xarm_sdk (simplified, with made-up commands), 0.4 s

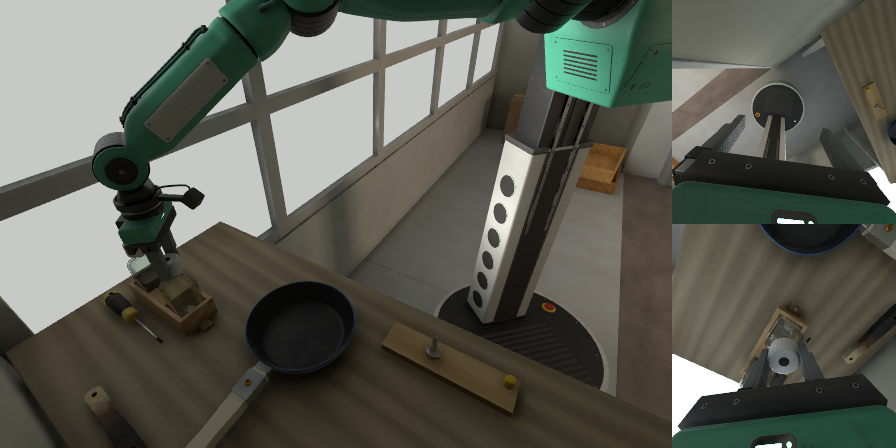R 126 -963 146, -1 -1 -100, 100 -7 -1, 41. L 348 -5 461, 0 0 -100, 0 -100 0, 110. Base. Camera 645 -724 542, -81 12 -57, 19 98 -6
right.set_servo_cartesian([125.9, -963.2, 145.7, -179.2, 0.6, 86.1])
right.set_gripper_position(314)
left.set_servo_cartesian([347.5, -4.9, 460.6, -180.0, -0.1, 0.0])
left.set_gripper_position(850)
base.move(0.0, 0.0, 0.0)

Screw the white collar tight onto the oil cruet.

right.set_servo_cartesian([125.3, -964.8, 144.8, -179.8, 0.7, 37.0])
right.set_gripper_position(239)
left.set_servo_cartesian([347.5, -4.7, 460.6, -179.9, -0.1, 0.0])
